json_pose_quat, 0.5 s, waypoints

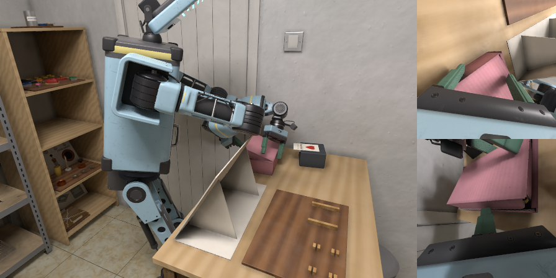R 398 71 887, 72 17 -67, -23 -86 -46, 0. L 513 -23 875, -33 -45 -83, -86 -23 46, 93. Base. Camera 67 -1059 1418, 14 91 -39, 99 -16 -3
{"right": {"position": [0.398, 0.071, 0.887], "rotation": [0.176, -0.891, 0.202, -0.366], "gripper": 0.000}, "left": {"position": [0.513, -0.023, 0.875], "rotation": [0.291, 0.783, -0.550, -0.005], "gripper": 0.093}, "base": [0.000, 0.000, 0.000]}

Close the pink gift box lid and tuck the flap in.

{"right": {"position": [0.426, 0.063, 0.930], "rotation": [0.188, -0.897, 0.172, -0.362]}, "left": {"position": [0.512, -0.023, 0.863], "rotation": [0.285, 0.785, -0.549, -0.006], "gripper": 0.092}}
